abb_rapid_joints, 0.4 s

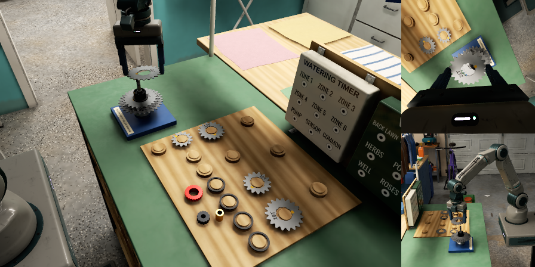R joints -25 21 7 101 -8 63 -26, 473 223 1036, -3 -11 -99, -88 48 -3, 83. Torso joints 516. Base. Camera 230 -464 1461, 39 63 -67, 86 -51 1
MoveAbsJ [-24.6,20.6,7.5,101.1,-7.9,63.4,-25.8], vmax, fine, tool0;
g_MoveTo 83.2;
Set_torso [516.4];
Set_base [0.0,0.0,0.0];

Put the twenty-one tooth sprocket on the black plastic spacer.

MoveAbsJ [-26.8,24.7,8.8,103.7,-9.4,57.6,-25.5], vmax, fine, tool0;
g_MoveTo 73.3;
